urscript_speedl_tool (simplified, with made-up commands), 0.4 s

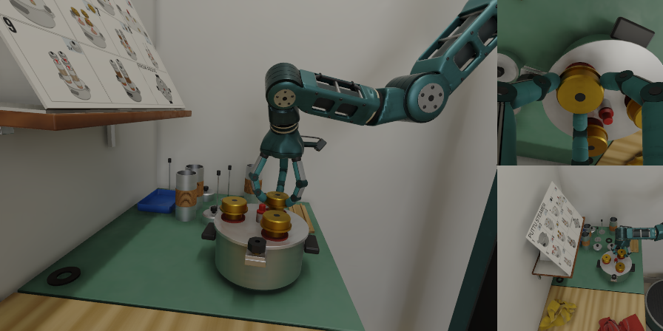R 80 191 548, 0 100 0, -28 0 -96, 51, tips 0 -34 152, 30 17 152, -29 16 152. Base. Camera 341, 2 22 97, 100 -7 0

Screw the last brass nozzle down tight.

speedl(in_tool([-0.001, 0.000, 0.000, 0.00, -0.01, -1.19]), a=5)
rq_move(156)
set_thumb([0.000, -0.008, 0.001])
set_index([0.007, 0.006, 0.000])
set_middle([-0.007, 0.004, 0.000])
set_base([0.000, 0.000, 0.000])
